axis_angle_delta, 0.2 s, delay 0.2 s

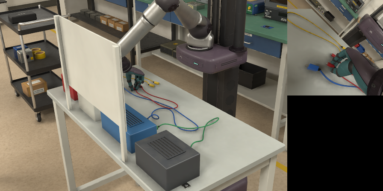R 407 -91 16, 1 0 -100, -99 -14 -1, 8, tips 15 32 126, 24 56 126, 7 55 126, -10 40 66, -21 39 59. Base. Camera 1285 1390 825, -48 -76 -45, -83 55 -5

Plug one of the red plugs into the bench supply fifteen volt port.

position: -0.1 0.0 -0.2; rotation: -0.01 0.99 -0.17 0.4; gripper: 0.0; thumb: 0.2 2.2 -0.8; index: -0.2 -0.9 -0.4; middle: -0.1 -0.8 -0.5; ring: 0.0 0.0 -0.3; little: 0.1 0.1 -0.3
base: 0.0 0.0 0.0
